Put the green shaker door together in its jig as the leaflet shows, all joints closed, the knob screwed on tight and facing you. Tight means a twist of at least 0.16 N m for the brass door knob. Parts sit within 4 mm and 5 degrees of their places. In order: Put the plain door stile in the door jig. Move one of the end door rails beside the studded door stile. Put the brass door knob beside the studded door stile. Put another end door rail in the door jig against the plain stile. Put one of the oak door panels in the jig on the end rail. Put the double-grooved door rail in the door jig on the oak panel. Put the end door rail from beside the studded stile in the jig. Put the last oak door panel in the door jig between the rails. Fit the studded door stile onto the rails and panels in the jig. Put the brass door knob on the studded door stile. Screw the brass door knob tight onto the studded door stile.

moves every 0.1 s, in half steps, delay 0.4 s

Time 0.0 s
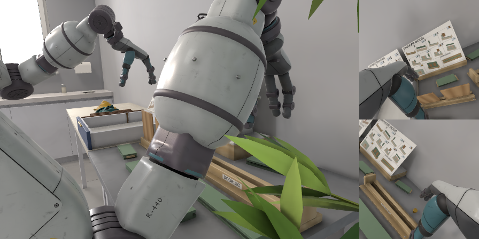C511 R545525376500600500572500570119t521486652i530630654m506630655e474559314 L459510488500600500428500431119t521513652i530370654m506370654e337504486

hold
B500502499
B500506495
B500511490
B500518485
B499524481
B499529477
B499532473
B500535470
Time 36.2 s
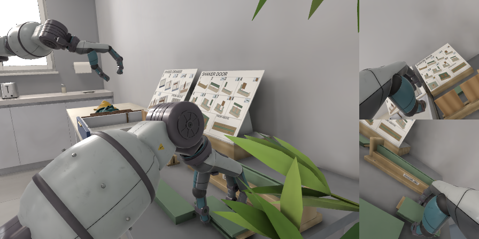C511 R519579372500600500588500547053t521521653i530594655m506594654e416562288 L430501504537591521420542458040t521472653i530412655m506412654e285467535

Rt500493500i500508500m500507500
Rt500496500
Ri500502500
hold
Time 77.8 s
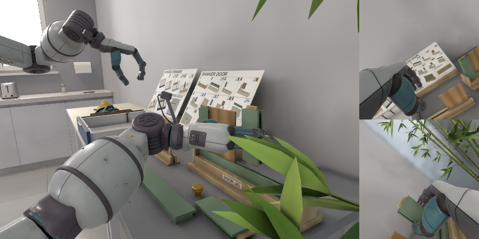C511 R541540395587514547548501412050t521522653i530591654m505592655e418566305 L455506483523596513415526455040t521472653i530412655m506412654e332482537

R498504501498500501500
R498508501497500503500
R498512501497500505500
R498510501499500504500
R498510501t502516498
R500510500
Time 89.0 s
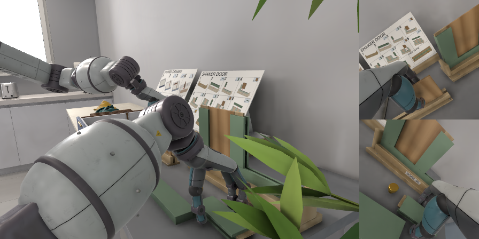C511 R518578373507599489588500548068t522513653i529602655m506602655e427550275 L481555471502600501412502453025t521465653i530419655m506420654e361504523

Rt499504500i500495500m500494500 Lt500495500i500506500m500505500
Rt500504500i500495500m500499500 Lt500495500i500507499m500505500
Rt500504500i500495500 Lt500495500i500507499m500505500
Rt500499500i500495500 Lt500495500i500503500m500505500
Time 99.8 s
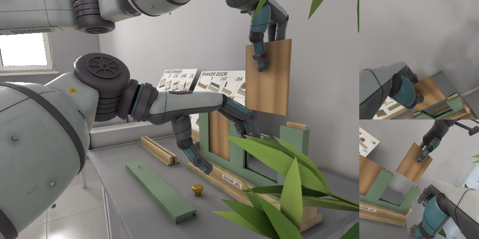C511 R519538357550586507585450512069t522513653i530603655m506603655e415542254 L550498389504600503416505446001t521454653i530434654m506431654e436453447

L500508500498498501500
L499508502
L499508502
L501512502t503485495
L500512500
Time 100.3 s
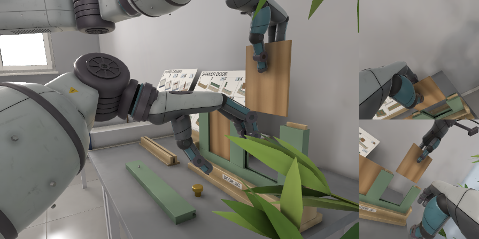C511 R519538357550586508586450512069t522513653i530603655m506603655e415542254 L550499389504600503416505446001t521454653i530434654m506431654e436453447

L500512500
L500512500
L500512500
L500512500
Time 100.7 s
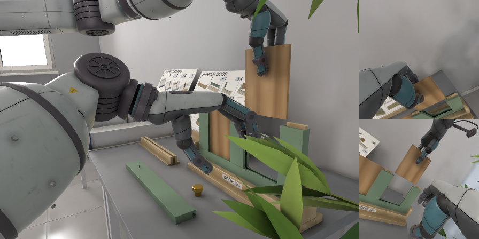C511 R519538357550586508586450512069t522513653i530603655m506603655e415542254 L550501390504600502416504445001t521454653i530434654m506432654e436455447

L500512500
L500512500
hold
hold
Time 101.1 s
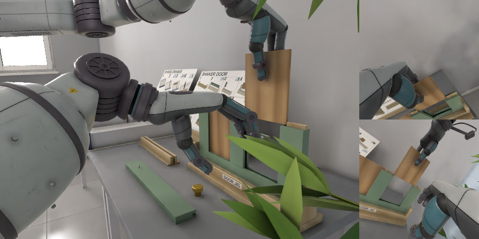C511 R519538357550586508586450512069t522513653i530603655m506603655e415542254 L550503389504600502416504445001t521454653i530434654m506432654e436456447

hold
L498518501
L500540500
L500554500e501524502
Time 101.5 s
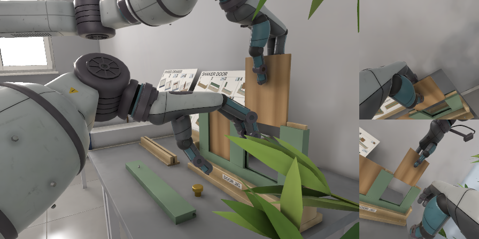C511 R519538357550586508586450512069t522513653i530603655m506603655e415542254 L550505389503600502416504445001t521454653i530434654m506432654e436458447

R500500500 L502554499e500522500
L500550500e498522501
L498552501e498528501
L498552501e500528500
L500556500e499530498
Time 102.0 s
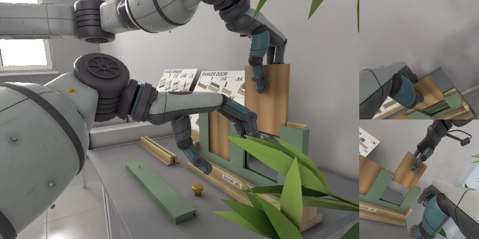C511 R519538357550586508586450512069t522513653i530603655m506603655e414542254 L549510389503600502416504445001t521454653i530434654m506432654e436461448

L500552500e499528498
L500552500e499526496
L500552500
L500548500
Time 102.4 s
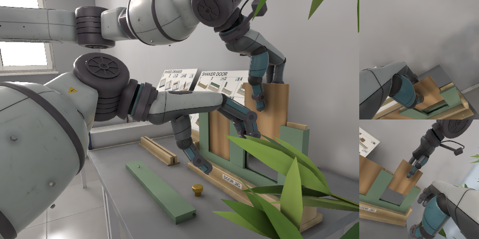C511 R519538357550586508585450512069t522513653i530603655m506603655e414542254 L549520389503600502416504446001t521454653i530434654m506432654e435466448

L500538500
L500526500
L500518500
L498516501
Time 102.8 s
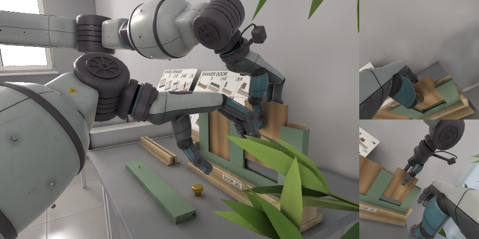C511 R519538357550586508586450512069t522513653i530603655m506603655e414542254 L550533390503600502416504445001t521454653i530434654m506432654e435471447

L500512500
L500504500
hold
hold
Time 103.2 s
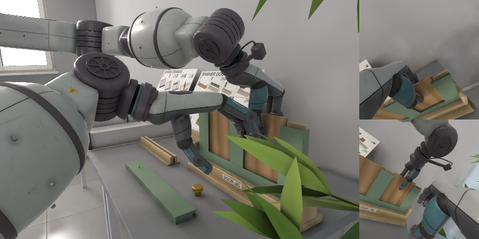C511 R519538357550586508586450512069t522513653i530603655m506603655e414542254 L550538390503600502416504446001t521454653i530434654m506432654e435475446

hold
Lt501493498i499505498m500503499
Lt500501500i500501500m500501500
Li500499500m500499500
hold
Lt501500500i500499500m500499500
Lt500501500i500499500m500499500
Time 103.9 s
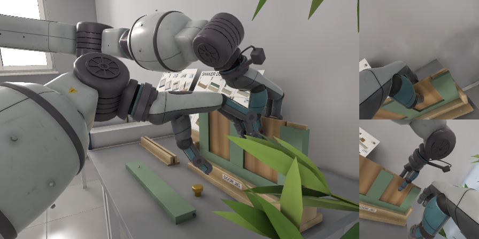C511 R519538357550586508586450512069t522513653i530603655m506603655e414542254 L549540390504600502416504446001t521454653i530434655m506431654e435476446

Lt500505500i500495500m500495500
Lt500509500i500490500m500492500
Lt500507500i500490500m500492500
Lt500503500
hold
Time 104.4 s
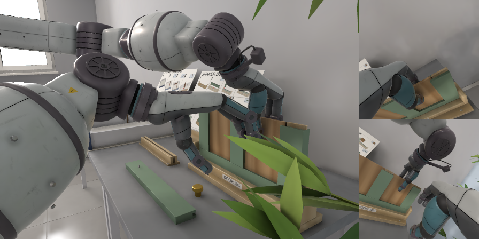C511 R519538357550586508586450512069t522513653i530603655m506603655e414542254 L549540390504600502416504446006t521457653i530431655m506429655e435476446

hold
R491504513499498502500 L500486500i499500500
R476514532498494507500 L498462501
R457524560496490514500e519512528 L498436501e502462508
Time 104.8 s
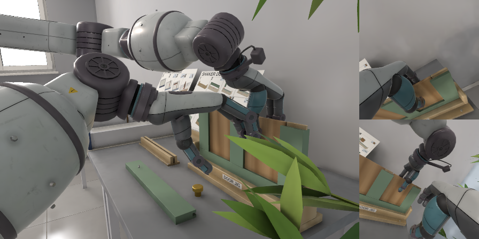C511 R519538357550586508586450512069t522513653i530603655m506603655e414542254 L549540390503600502416504446022t521464653i530421655m506421655e435476446

R441536582493486519500e527520544 L496422499e503454510
R429542600492484523500e533530561 L482424511t500503500i500497500m500497500e498456530
R421550609493482525500e530538575 L460440533502502499500t500506500i500493500m500493500e487468562
R422546612491482526500 L436454558503502497500t500508500i500491500m500492500e471476600
R421546615491480526500 L412466578503502495500i500494500e456482626
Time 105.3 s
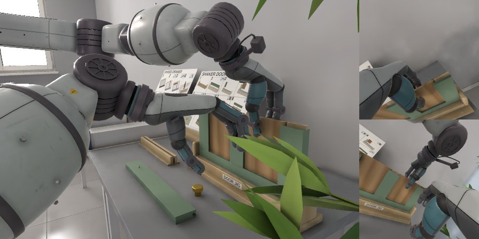C511 R515541363545589508587454516069t522513653i530603655m506603655e416544257 L549534390504600502416504445022t521464653i530421655m506421655e435473447

R419548615491480528500 L398476592503502495500e442488636
R419550613491482528500 L393482596505504494500e433490634
R423544608493482525500 L394480594505504496500e426488626
R427546600493484525500 L394484594503502497500e422490619
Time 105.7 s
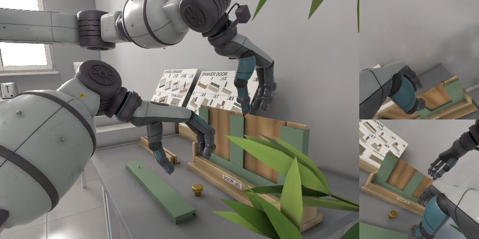C511 R499550383530595507591469528069t522513653i530603655m506603655e422551271 L542521394505600503416506446034t521469653i530415655m506414655e433465458

R440538586494486521500 L394482594503502497500e417490614
R453528568494490516500 L392482594505502496500e409488608
R471516542496492509500 L392482594505504496500e403488601
L393480592505504496500e395486597
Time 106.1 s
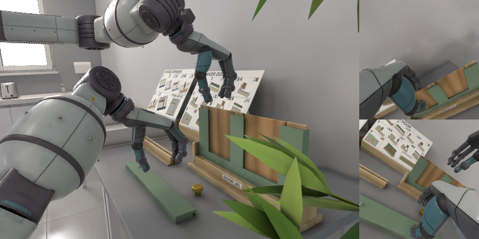C511 R482560406512599504590487542069t522513653i530603655m506603655e425558291 L522516413511599506415512448039t521472653i530412655m506412655e420463485

R496504501 L393484592505502496500e389490591
L393484592505502496500e382490587
L397482591505502494500e377488578
L404486584503502497500e378492569
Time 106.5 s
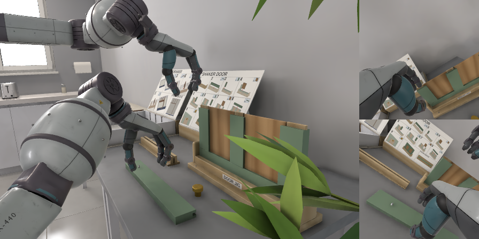C511 R472566420501600501588499548069t522513653i530603655m506603655e426561305 L504513429515599508415517450040t521472653i530412655m506412655e402461507

L419484572503502497500e392492552
L440488553e415494537
L463494532502500499500
L485498513
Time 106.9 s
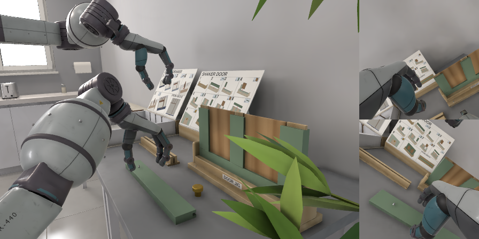C511 R471567420500600501587500550069t522513653i530603655m506603655e426562305 L480509449520597511415523453040t521472653i530412655m506412655e378459525

hold
hold
hold
hold
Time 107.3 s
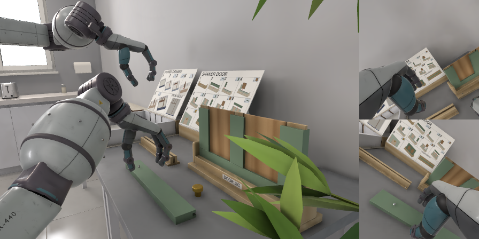C511 R471566421500600501587499550069t522513653i530603655m506603655e426562305 L468506460522597512415525454040t521472653i530412655m506412655e361458533

R501516502500502500500
R504536501
R504546501
R502542499
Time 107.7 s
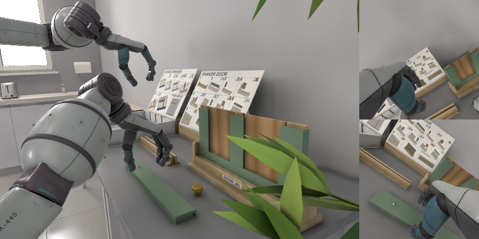C511 R471567420500600501587500550069t522513653i530603655m506603655e426562305 L467506461522597513415526454040t521472653i530412655m506412655e360458533

R501538502502500499500
R498534501
R498520501
hold
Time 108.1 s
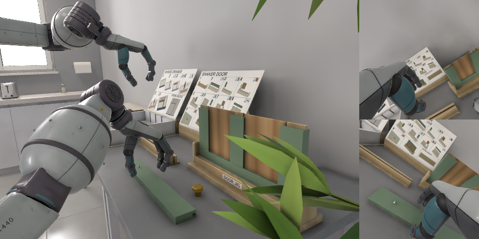C511 R472572421500600500587500549069t522513653i530603655m506603655e424563304 L467506461522597513415526454040t521472653i530412655m506412655e360458533

R502500499
Rt500503500i500499500m500498500
Rt500506500i500496500m500495500
Rm500495500
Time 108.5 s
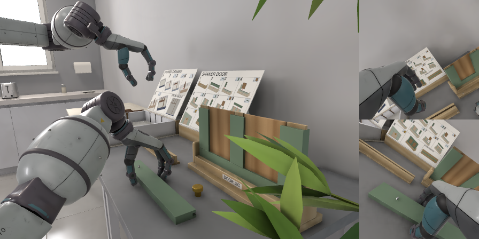C511 R472579421500600501587499549069t522513653i530603655m506603655e421564302 L467506461522597513415526454040t521472653i530412655m506412655e360458533

Rt500505500i500496500m500494500
Rt500504500i500495500m500494500
Ri500495500m500494500
Rt499503500i500494499m500499499
Rt499499500i500493499
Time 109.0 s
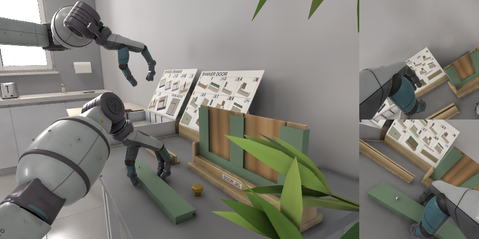C511 R472579421500600501587499549063t522517653i530600655m506600655e421564302 L467506461522597513415526454040t521472653i530412655m506412655e360458533

Ri500499500m500499500
Rt501511498i500494499m500495499
Rt502523496i500488497m500492498
Rt502530494i500482496m500490497
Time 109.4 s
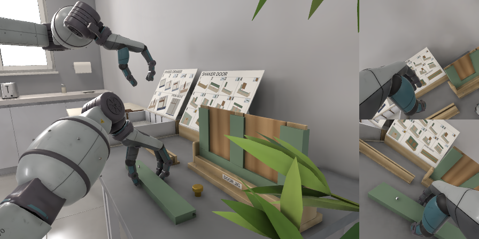C511 R472579421500600501587499549053t522521653i530594655m506594655e421564302 L467506461522597513415526454040t521472653i530412655m506412655e360458533

Rt502528494
Rt502528494m500490498
Ri499483497
hold
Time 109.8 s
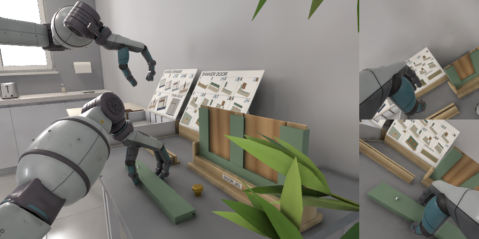C511 R472579421500600501587499549050t522522653i530592654m506593654e421564302 L467506461522597513415526454040t521472653i530412655m506412655e360458533

hold
R500472500
R501442498502502501500
R507412496511508503500
R514404490521518508500
R526402482537530514500e487508504
R534408475551538518500
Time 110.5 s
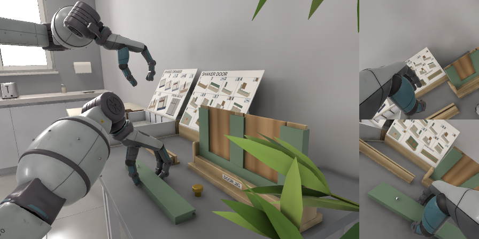C511 R472578421500600501587499549048t521523653i529591654m506592654e421564302 L467506461522597513415526454040t521472653i530412655m506412655e360458533

R540416472558544519500
R538420472560546520500
R538424474560546520500
R537430477558546520500 L500500500498500499500t501501500i500499500m500499500
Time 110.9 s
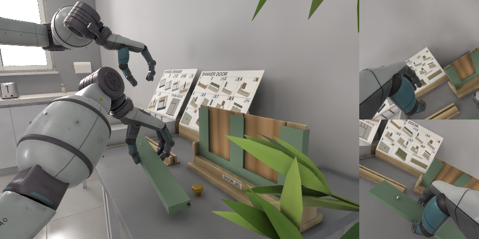C511 R474561420497599512591498541048t522523653i529591654m506592654e422564305 L467506461522597513415526454040t521472653i530412655m506412655e360458533

R535436477558546519500e431530547 L507504488490496495500
R536442479558546519500e445522526 L514508469480490487500
R534448480559546518500e457514509 L522514448467484480500t500501500
R536452479560548520500e467508495 L528518433459478474500
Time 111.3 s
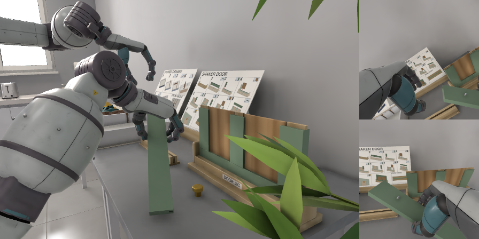C511 R483542416494582557600503508048t521523653i529591654m506592654e410570307 L467506461522597513415526454040t521472653i530412655m506412655e360458533

R532458482560548520500e472506489 L531522422452474470500
R531460485558546520500e479504492 L534524417449472467500
R528464488556542519500e484502496 L535526415446472466500
R526466490553540516500e492502500 L535526415446472466500
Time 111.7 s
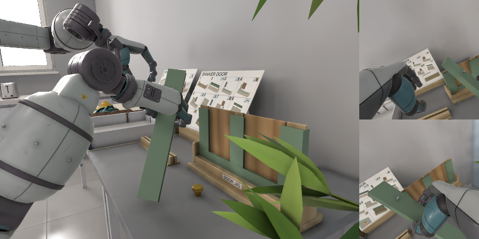C511 R489530413504557582597517484048t521523653i529591654m506592654e398574313 L469507457527596505419526448041t522473653i530411655m506411655e362463532

R521474492541532513500e499502502 L531526420451474467500
R515484494530522510500e501502504 L527526428456478471500
R508486498516512506500e504500505 L523516443466482477500
L517512459475488485500
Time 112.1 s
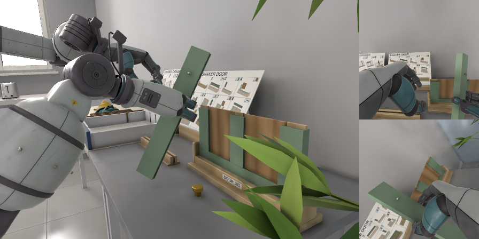C511 R498519409530518594583544465048t521523653i529591654m506592654e394575312 L477511438550583478437518424042t521473653i530411655m506411655e372479526

L508508479487494491500
hold
hold
hold
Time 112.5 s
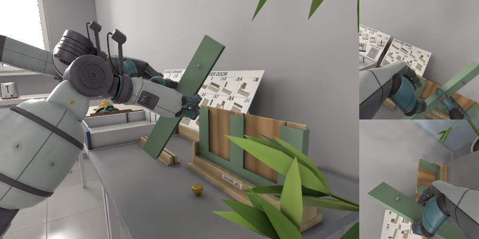C511 R502514408545500589573558463048t520523653i529591654m506592654e394575312 L484515423569563464452503412042t521473653i530411655m506411655e379497517

Rt505528494
hold
hold
L513512494
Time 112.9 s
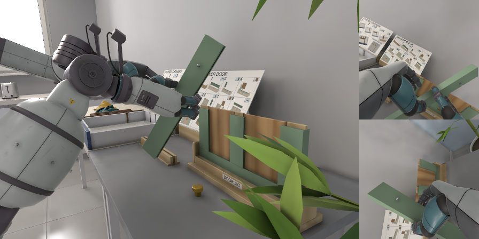C511 R502514408545500589573558463048t520523653i529591654m506592654e394575312 L485515420572558463454500411042t521473653i530411655m506411655e380501514

L527524486498502499500
L534530482e516514483
L532524482498502499500e516508485
L529520485
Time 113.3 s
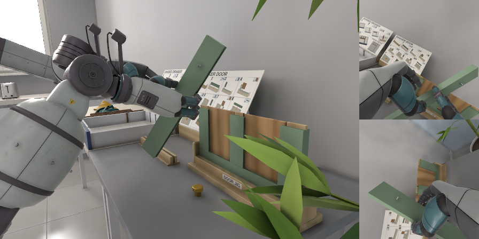C511 R502514408545500589573558463048t522523653i529591654m506592654e394575312 L485516420572558463454500411042t521473653i530411655m506411655e380501514

L523520487
L514512492500500500500
hold
hold
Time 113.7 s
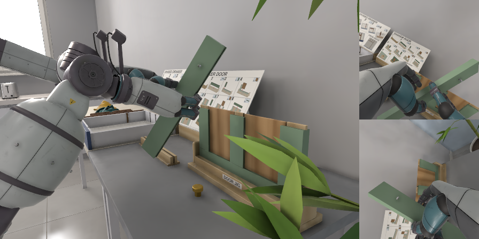C511 R502514408545500589573558463048t522523653i529591654m506592654e394575312 L491520417572557461453499412042t521473653i530411655m506411655e383503511

Lt500498500i500502500m500502500
Lt500494500i500506500m500505500
Lm500505500
Lt500495500i500506500m500505500
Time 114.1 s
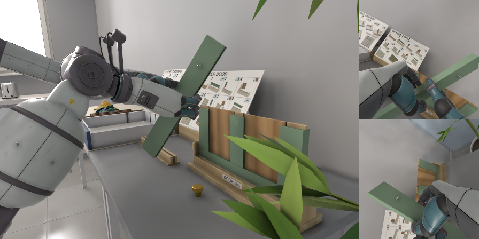C511 R502514408545500589573558463048t522523653i529591654m506592654e394575312 L494523415572557461453499412042t521473653i530411655m506411655e385505509

Lt500496500i500506500m500505500
Lt500496500i500506500m500505500
Lt500496500i500506500m500505500
Lt500495500i500506500m500505500
Lt500495500i500501500m500505500
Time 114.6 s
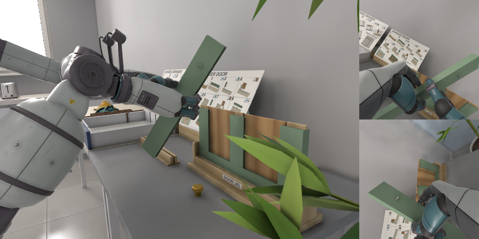C511 R502514408545500589573558463048t522523653i529591654m506592654e394575312 L494523415572557461453499412030t522467653i530417655m506416655e385505509

Lt500495500m500505500
Lt500496499i500505499m500502499
Lt501488496i500512496m500504497
R500498500 Lt502480493i500517494m500507496
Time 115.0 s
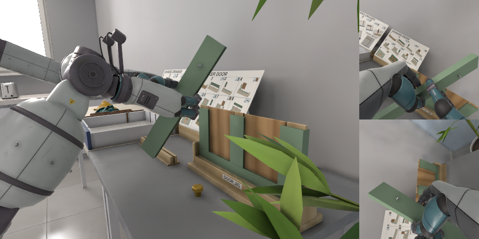C511 R502514408545500589573558463048t522523653i529591654m506592654e394575312 L494523415572557461453499412019t522463653i530424655m506423655e385505509

Lt502477492i500517494m500508497
hold
hold
R500500500t501514498i500491499m500495499
Rt501500500i500499500m500499500
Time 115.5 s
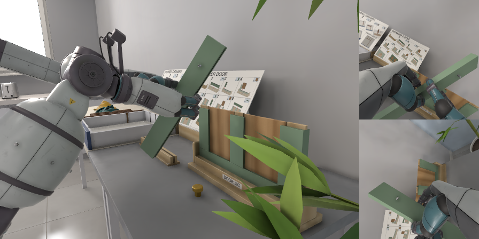C511 R502514408545500589573558463048t522523653i529591654m506592654e394575312 L494523415572557461453499412015t522460653i530425655m506425654e385505509

Rt500499500i500501500m500501500
hold
Rt501500500i500501500m500501500
Ri500501500m500501500
Rt500496500i500505500m500505500
Rt500492500i500510500m500509500
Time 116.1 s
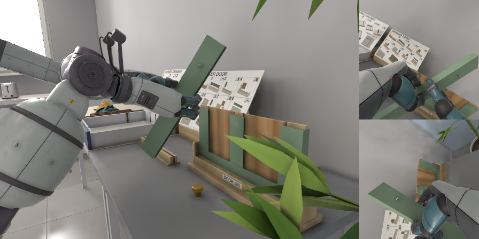C511 R502514408545500589573558463052t521521653i529593655m506593654e394575312 L494523415572557461453499412014t522460653i531425655m506425654e385505509

Rt500491500i500510500m500510500
Rt500494500m500506500
Rt500498500i500502500
hold
R494500487
